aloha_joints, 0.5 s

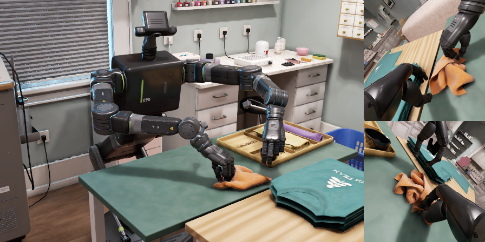R joints 92 24 -84 72 73 -46 14, 676 -40 19, 10 8 -99, 79 61 12, 2, tips 15 32 126, 23 48 125, 6 50 125, -10 40 66, -22 39 60. L joints 105 20 -96 47 110 -53 -22, 724 107 82, 3 -3 -100, -72 70 -4, 36, tips 15 -21 125, 24 -72 126, 6 -72 125, -10 -40 66, -21 -39 59. Torso joints 177. Base. Camera 1764 -915 738, -79 51 -34, 54 84 1
[1.829, 0.349, -1.673, 0.827, 1.911, -0.918, -0.376, 0.37, 0.015, -0.021, 0.125, 0.024, -0.072, 0.126, 0.006, -0.072, 0.125, -0.010, -0.040, 0.066, -0.021, -0.039, 0.059, 1.599, 0.425, -1.472, 1.260, 1.268, -0.809, 0.239, 0.02, 0.015, 0.032, 0.126, 0.023, 0.048, 0.125, 0.006, 0.050, 0.125, -0.010, 0.040, 0.066, -0.022, 0.039, 0.060, 0.177, 0.000, 0.000, 0.000]

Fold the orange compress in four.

[1.853, 0.352, -1.716, 0.839, 1.949, -0.902, -0.375, 0.38, 0.015, -0.021, 0.125, 0.025, -0.073, 0.126, 0.006, -0.072, 0.125, -0.010, -0.040, 0.066, -0.021, -0.039, 0.059, 1.728, 0.319, -1.493, 1.098, 1.349, -0.999, 0.290, 0.00, 0.021, 0.082, 0.098, 0.016, 0.027, 0.113, 0.004, 0.033, 0.113, -0.010, 0.040, 0.060, -0.020, 0.040, 0.056, 0.175, 0.000, 0.000, 0.000]
